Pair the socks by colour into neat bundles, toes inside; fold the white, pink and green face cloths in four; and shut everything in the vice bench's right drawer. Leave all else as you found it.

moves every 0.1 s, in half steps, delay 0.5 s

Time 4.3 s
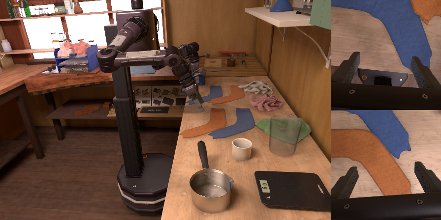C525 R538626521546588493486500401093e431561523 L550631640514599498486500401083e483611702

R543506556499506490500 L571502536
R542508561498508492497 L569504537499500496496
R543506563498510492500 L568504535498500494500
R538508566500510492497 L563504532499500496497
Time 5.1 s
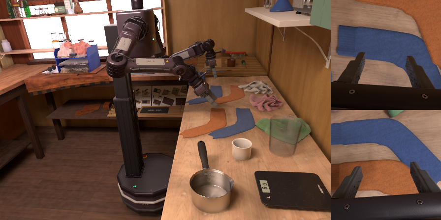C525 R559629541564576487481499402079e441568523 L582631655522597497486500401066e493608694

R520512571499516498500 L546510522499500498500
R515514573499518498500 L538510516
R511516574501520502500 L532512512
R506518573504522507496 L530514512
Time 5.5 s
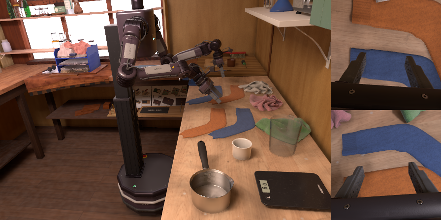C525 R568632557566572479471500404073e452585532 L598633662525597496486500401063e503605693

R506520571507524510500 L528516511
R505520569508524514500 L526514509
R504518563511522516500 L521514509
R501516556513522515497 L517514508
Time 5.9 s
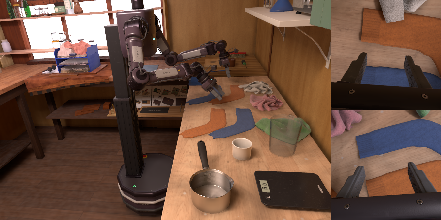C525 R573635573564571470458500409070e467589537 L608635666525597496486500401060e509601693

R501512548513522517500 L514514506
R501512541515520516500 L512514505
R500514537517520516500 L509514504
R500514535517520516500 L507512504
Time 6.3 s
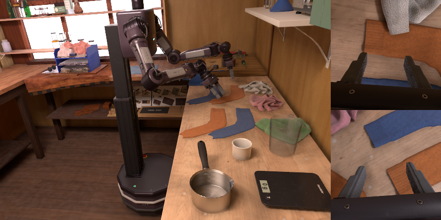C525 R575640588551578464442500418066e480596550 L615639668526597496486500401060e514599693

R499512534517518516500 L507512502
R498512530519518515500 L505512503
R498512528521518515500 L504512501
R497512526520518513497 L502510501
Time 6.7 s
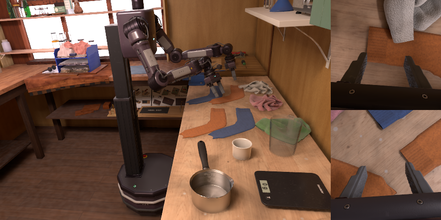C525 R576643598534588466430500429063e485602566 L618643669526597496486500401060e516597694

R496510524520518513497 L500510500
R496510522520518513500 L500512500
R495510520520518511500 L500512500
R497510518520516511500 L500510500
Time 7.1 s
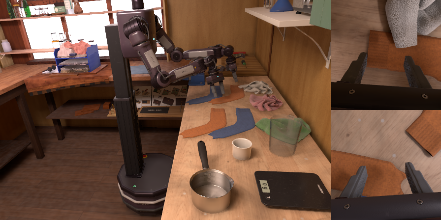C525 R577646605518595475420500440063e486605579 L620646670526597496486500401060e518596694

R496508514517512508500 L498506499
R496504507509508504500 L498504499
R496500501504504501500
hold
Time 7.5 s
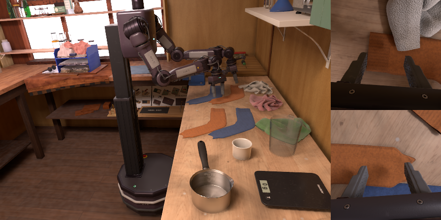C525 R576649611506599489412500452060e487605590 L621649670526597496486500401060e518596694

hold
hold
hold
hold
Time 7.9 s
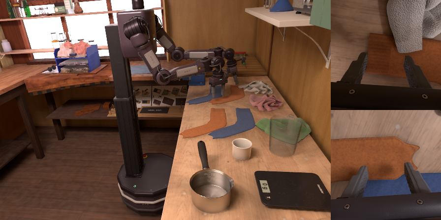C525 R576651613500600499409500459060e488605594 L621651670526597496486500401060e519595694

R498496499 L494496500
hold
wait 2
L498498499
R495504497 L495502497
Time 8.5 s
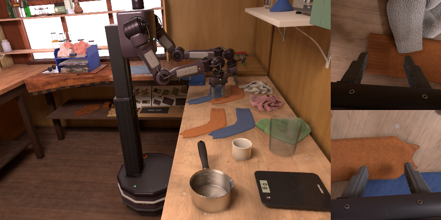C525 R576651613500600500409500460060e488605594 L621651670526597496486500401060e518596694

R493508496 L493508496
R492514494 L490514493
R490518493 L487516491
R490524493 L489522491
R493526496 L494526493
